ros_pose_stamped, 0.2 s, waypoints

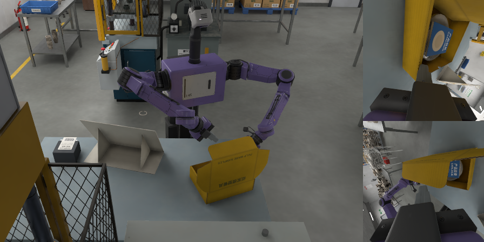R 550 -102 1172, -1 70 -71, 2 -71 -70, 0. L 443 110 915, 1 -71 -70, 2 -70 71, 0. Base. Camera 1566 -654 2047, -77 30 -56, 35 94 1
right_pose: {position: {x: 0.5497, y: -0.1024, z: 1.1716}, orientation: {x: -0.925, y: -0.013, z: 0.003, w: 0.379}}
right_gripper: {position: 0.0000}
left_pose: {position: {x: 0.4428, y: 0.1095, z: 0.9151}, orientation: {x: 0.923, y: 0.012, z: -0.001, w: 0.385}}
left_gripper: {position: 0.0000}
base: {forward: 0.0000, left: 0.0000, turn_left: 0.000}

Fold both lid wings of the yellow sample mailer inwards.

right_pose: {position: {x: 0.5520, y: -0.1185, z: 1.1714}, orientation: {x: -0.926, y: -0.012, z: 0.003, w: 0.378}}
left_pose: {position: {x: 0.4419, y: 0.1194, z: 0.9230}, orientation: {x: 0.925, y: 0.006, z: -0.003, w: 0.380}}
